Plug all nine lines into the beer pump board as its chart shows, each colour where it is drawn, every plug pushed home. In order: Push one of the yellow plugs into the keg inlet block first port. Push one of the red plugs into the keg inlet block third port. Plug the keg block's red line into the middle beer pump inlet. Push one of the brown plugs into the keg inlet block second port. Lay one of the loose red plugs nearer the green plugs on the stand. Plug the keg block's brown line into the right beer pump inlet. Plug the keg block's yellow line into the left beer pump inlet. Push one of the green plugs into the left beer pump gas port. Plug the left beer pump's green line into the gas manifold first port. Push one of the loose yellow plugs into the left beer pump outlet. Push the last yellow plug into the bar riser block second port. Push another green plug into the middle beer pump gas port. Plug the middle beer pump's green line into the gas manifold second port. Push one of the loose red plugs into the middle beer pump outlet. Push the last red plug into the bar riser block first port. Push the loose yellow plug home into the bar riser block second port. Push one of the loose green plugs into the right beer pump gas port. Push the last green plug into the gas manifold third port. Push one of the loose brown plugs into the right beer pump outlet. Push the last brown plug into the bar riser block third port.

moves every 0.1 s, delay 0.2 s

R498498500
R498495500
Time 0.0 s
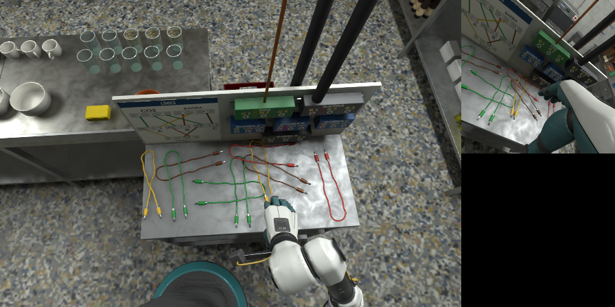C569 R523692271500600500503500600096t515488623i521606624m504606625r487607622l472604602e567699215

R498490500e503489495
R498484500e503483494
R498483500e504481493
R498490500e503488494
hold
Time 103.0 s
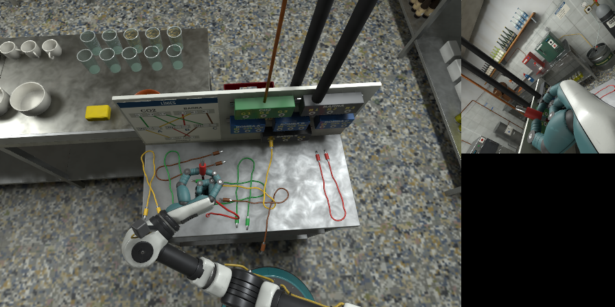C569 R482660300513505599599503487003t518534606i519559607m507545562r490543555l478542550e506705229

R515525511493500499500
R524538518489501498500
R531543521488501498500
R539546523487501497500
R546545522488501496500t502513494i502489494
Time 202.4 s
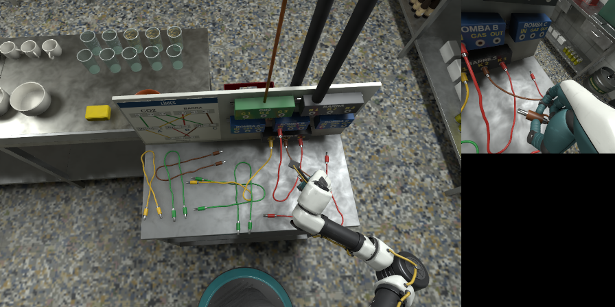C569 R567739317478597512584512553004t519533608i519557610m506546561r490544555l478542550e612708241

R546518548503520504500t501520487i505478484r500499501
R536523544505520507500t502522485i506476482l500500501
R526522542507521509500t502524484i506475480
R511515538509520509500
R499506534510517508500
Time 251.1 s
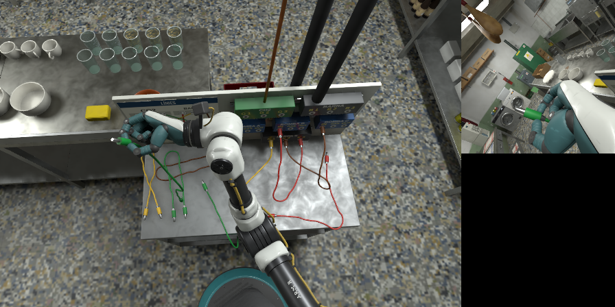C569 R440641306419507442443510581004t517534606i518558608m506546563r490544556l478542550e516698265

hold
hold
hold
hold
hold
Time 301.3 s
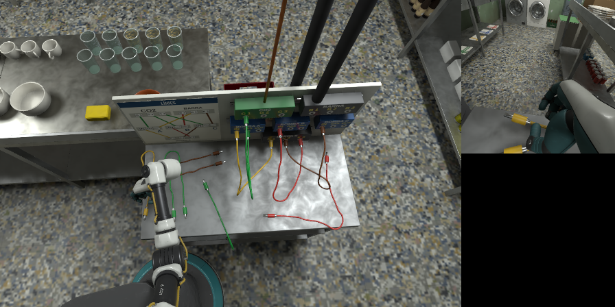C569 R412783303493588453401499515013t517527606i517567607m507543575r490540566l479539559e449739247

R500499499
hold
hold
R500498499
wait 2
R497504492500498500500
R495510485501496500500
R494514480501494500500
R494513482501495499500
R496514488500497499500
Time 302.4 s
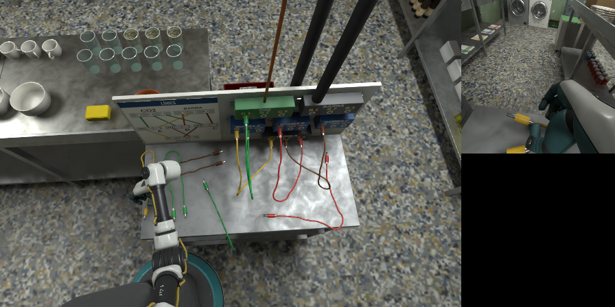C569 R411786300494588453401499511013t517527606i517567607m507543575r490540566l479539559e448740244

R498514494
R499511499
R498506500
hold
hold
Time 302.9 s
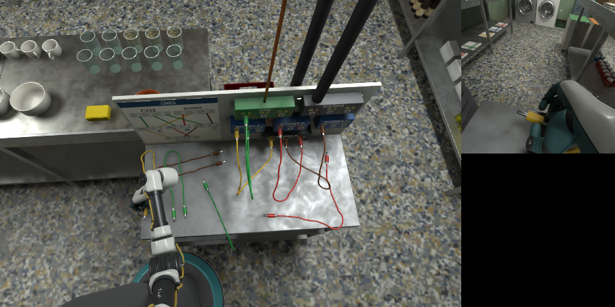C569 R410792296496588453400500508013t517527606i517567607m507543575r490540566l479539559e446741242

R497499499
R496500499i500500501
R495500499t499500501
R495500499
R497499499
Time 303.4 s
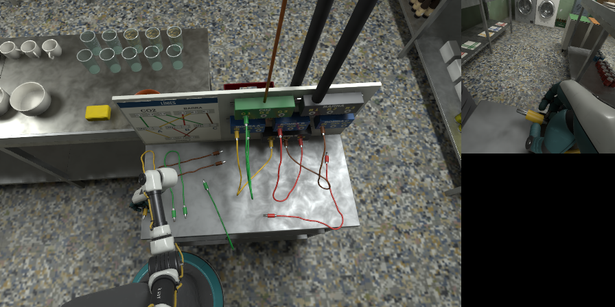C569 R409793296497588453400500508013t518527606i517567608m507543575r490540566l479539559e446741242

R499498499
Rt498501501
hold
R500499499t499501500
hold
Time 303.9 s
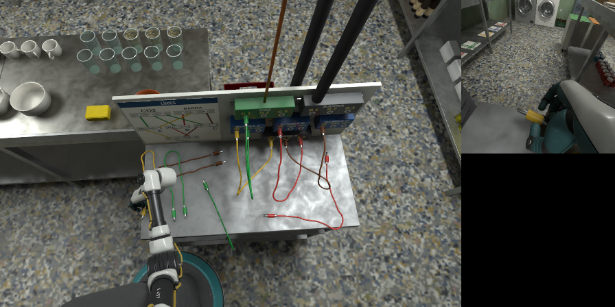C569 R408792296497588453400500508013t517527607i517567608m507543575r490540566l479539559e445741242

hold
R501501499
R502502499500502500500t500505500i501494500
R502503499t500504500
Ri501494499
Ri500499499
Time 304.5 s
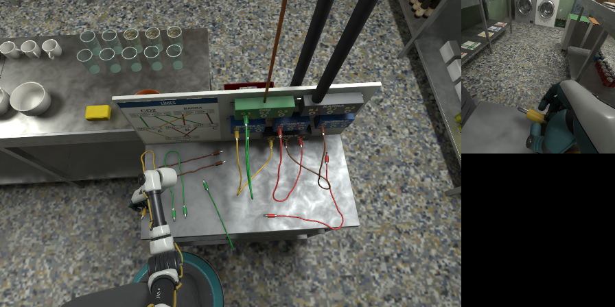C569 R409793296496588453400500509009t518530606i518564609m507543575r490540566l479539559e446741242

Rt500502499i501493497m500500499r500500499
Rt500511495i502485492m500500497r500500497l500500498
Rt501519490i504477486
R502501499500500500500t501519490i505477485m500500497r500500497l501500497
Rt502517491m500500497r500500497
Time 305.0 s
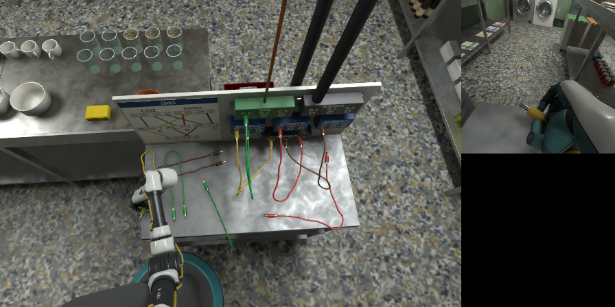C569 R408793296495588453400500509002t519535604i518561608m507544572r490540564l479539558e446741242

Rm500500497r500500497l501501498
Ri505477485m500500497r500500497l500500498
Rm500500497r500500497l500500498
hold
Rm500500497r500501497l500501498
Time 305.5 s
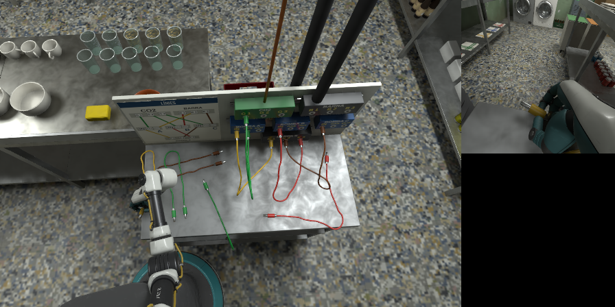C569 R408793296495588453400499509000t519538603i518561608m507544568r490540560l479540555e446741242

hold
hold
R503482500499502501500m500501498r499501499l500501499
R503464502498504502500
R509445505496510506500
R514438505492516509500r500502499l500501499
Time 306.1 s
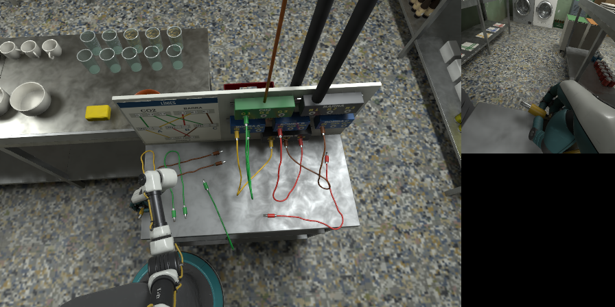C569 R409790296494588453401499511000t518537603i518560608m507544563r490541557l478541552e448741242

R521433505489519512500
R523431505487518513500
R524429504487515513500
R522428504487512513500
R520428503485510513500
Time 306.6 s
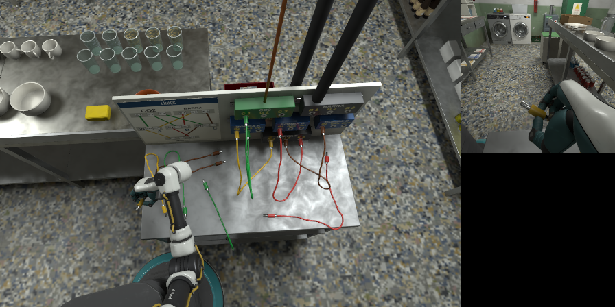C569 R416759299467578446408487536000t518537603i518560608m507545563r490543556l478542551e471741242

R518428503483509514500
R517428503481508513500
R517428503480506513500
R517427503480505511500
R517428503480504510500
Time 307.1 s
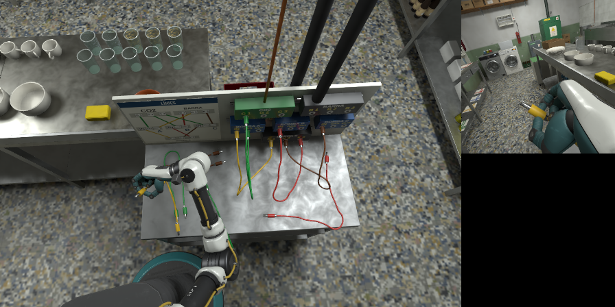C569 R426721301443550434419481556000t518537603i518560608m507545563r490543556l478542551e495730247

R515428502482503507500
R514427502484503505500
R511426501485502502500
R510426501486502501500t501515492i504480485
R508432501487502500500i505479485
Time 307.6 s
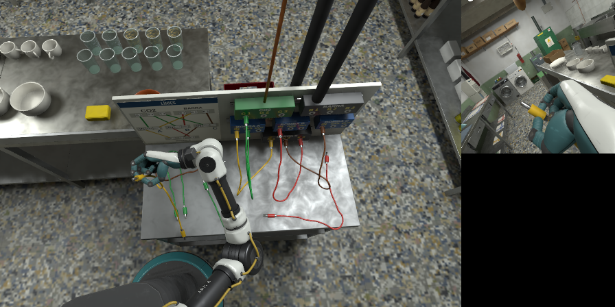C569 R433690302436526428424489564000t518537603i518560608m507545563r490543556l478542551e508714254

R507440501489503499500t502516491i505478484
R505452500491503499500
R503461500493503500500t503517491
R502467499493502500500
R502468499494502500500t502513494i504482488
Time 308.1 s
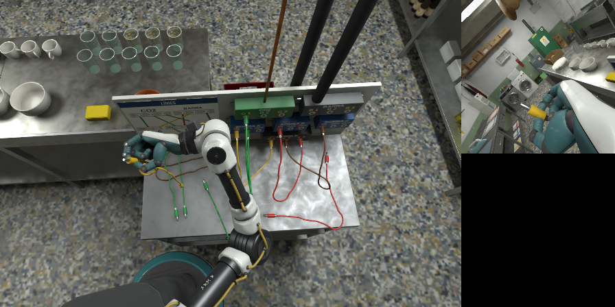C569 R437661302433513427427502568001t518536603i518559608m507545563r490543556l478542551e511702261

R503468498494502500500t501509497i503486491m500501498r500501499l500500499
R503470498494502500500t501505499i502490494
R502471497494502500500m500501500
R502474497495502500500t501509496i502488492m500500501r500499500l501500500
R501482497497502500500t501509496
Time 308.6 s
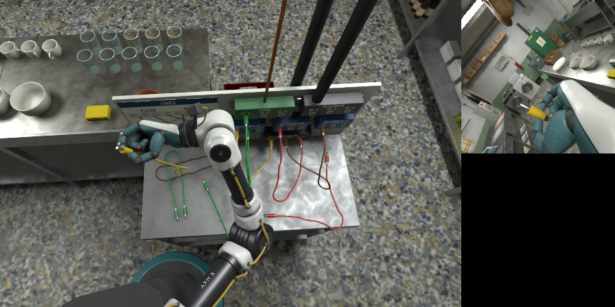C569 R439645302430504428429510570003t517535605i518559608m507546561r490544555l478542550e511696264

Rt501507497i502490494
Rl500500501
hold
hold
hold
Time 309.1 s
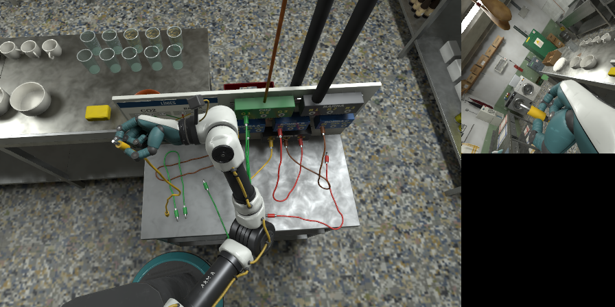C569 R439640302429502430430512571003t517535604i518559608m507546562r490543555l478542550e511694265

hold
hold
R498499499
hold
hold
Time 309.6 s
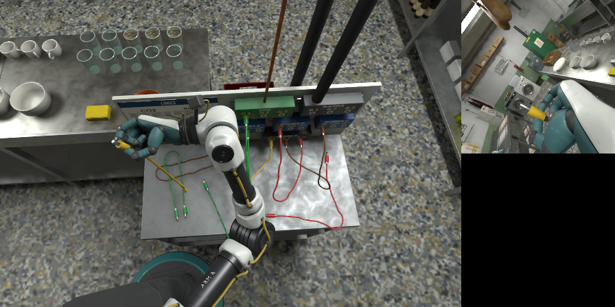C569 R439640302429502430430512571003t517535605i518559608m507546562r490543555l478542551e511695265

R498498498
hold
hold
hold
hold
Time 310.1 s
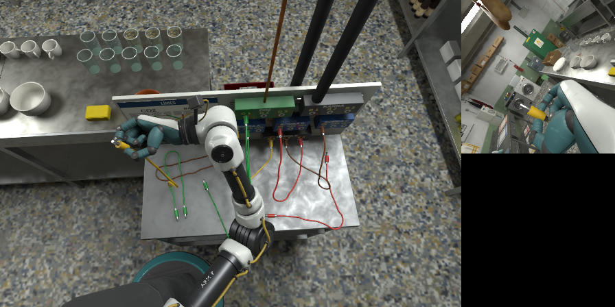C569 R439640302429502430430512571003t517535605i518559608m507546562r490543555l478542551e511695265

hold
hold
hold
hold
hold
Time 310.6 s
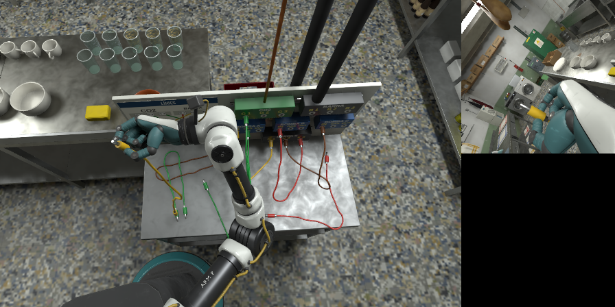C569 R439640302429502430430512571003t517535605i518559608m507546562r490543555l478542551e511695265

hold
hold
hold
Rt502508496i502491495
hold
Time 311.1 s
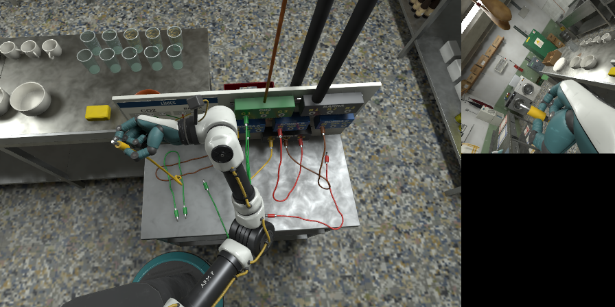C569 R439640302429502430430512571003t517535605i518559608m507546562r490543555l478542551e511695265

hold
hold
hold
hold
hold
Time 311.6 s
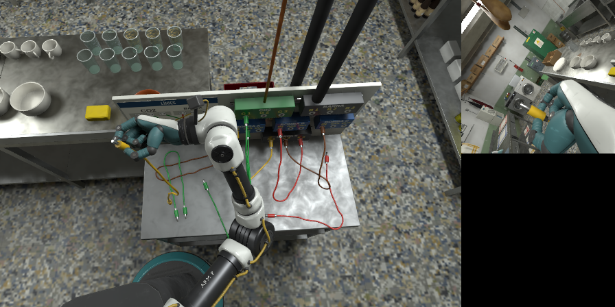C569 R439640302429502430430512571002t518535604i519559608m507546562r490543555l478542551e511695265

hold
hold
hold
hold
hold
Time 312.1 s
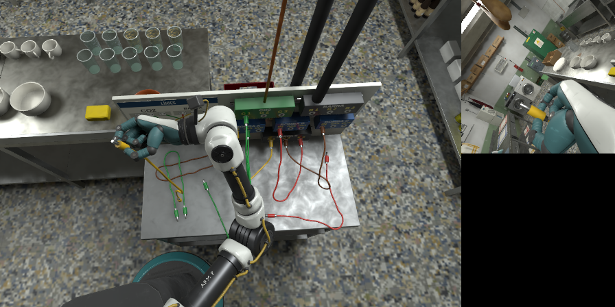C569 R439640302429502430430512571002t518535604i519559608m507546562r490543555l478542551e511695265

hold
hold
hold
hold
hold
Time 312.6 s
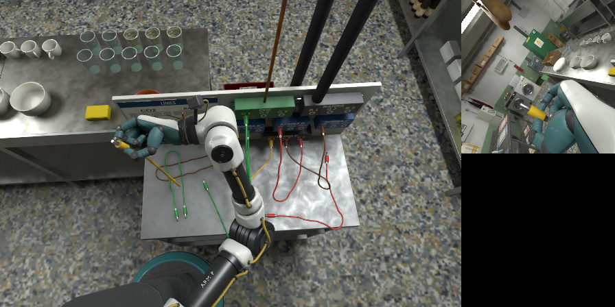C569 R439640302429502430430512571002t518535604i519559608m507546562r490543555l478542551e511695265

hold
hold
hold
hold
hold
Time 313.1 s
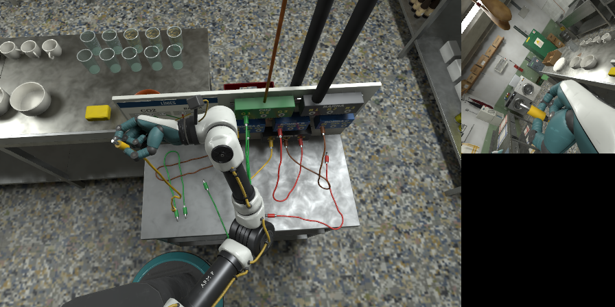C569 R439640302429502430430512571002t518535604i519559608m507546562r490543555l478542551e511695265

hold
hold
hold
hold
hold
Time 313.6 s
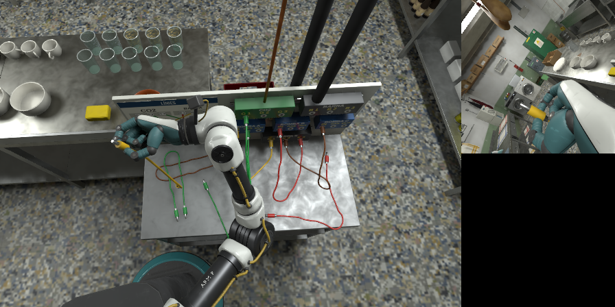C569 R439640302429502430430512571002t518535604i519559608m507546562r490543555l478542551e511695265

hold
hold
hold
hold
hold
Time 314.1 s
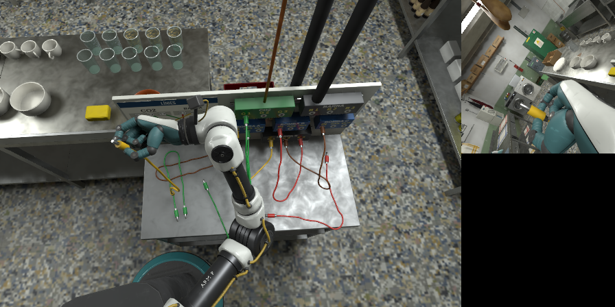C569 R439640302429502430430512571002t518535604i519559608m507546562r490543555l478542551e511695265

hold
hold
hold
hold
hold
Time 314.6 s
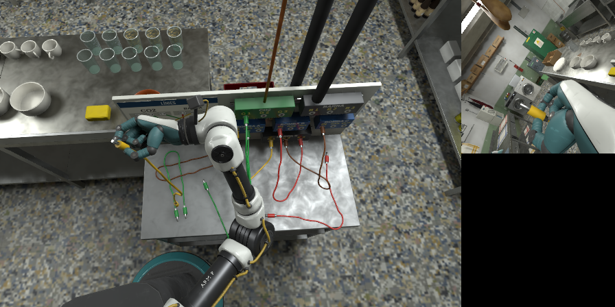C569 R439640302429502430430512571002t518535604i519559608m507546562r490543555l478542551e511695265

hold
hold
Rt502508496i501491496
hold
hold
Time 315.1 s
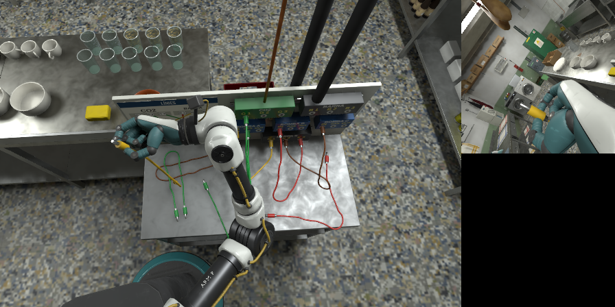C569 R439640302429502430430512571002t518535604i519559608m507546562r490543555l478542551e511695265

hold
hold
hold
hold
hold
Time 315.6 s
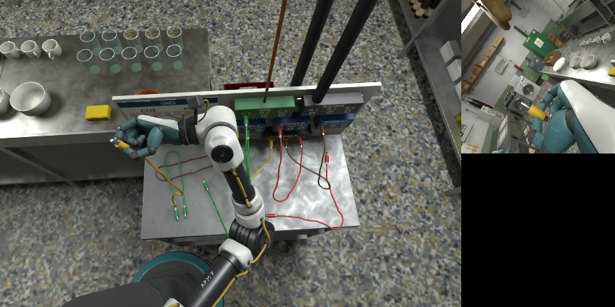C569 R439640302429502430430512571002t519535604i518560609m507546562r490543555l478542551e511695265

hold
hold
hold
hold
hold
